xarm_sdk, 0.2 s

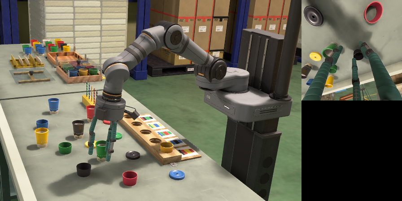R 697 127 73, 13 -4 -99, -21 98 -7, 63. Base. Camera 1114 1258 706, -44 -83 -34, -89 45 6
arm.set_servo_cartesian([697.2, 126.9, 72.9, -176.1, 6.7, -167.5])
arm.set_gripper_position(417)
base.move(0.0, 0.0, 0.0)

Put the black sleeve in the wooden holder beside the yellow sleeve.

arm.set_servo_cartesian([740.2, 128.1, 65.9, -175.2, 8.4, -165.3])
